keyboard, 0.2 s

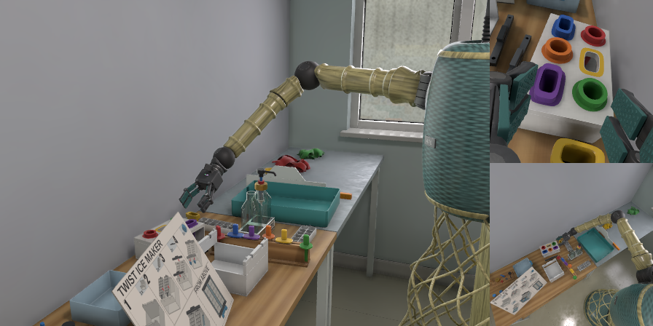R -196 610 1646, -47 55 -69, -83 0 56, 74. Camera 1545, 0 27 96, 100 1 0

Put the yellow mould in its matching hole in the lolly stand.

> d4 f6 w30 k1 e1 j1
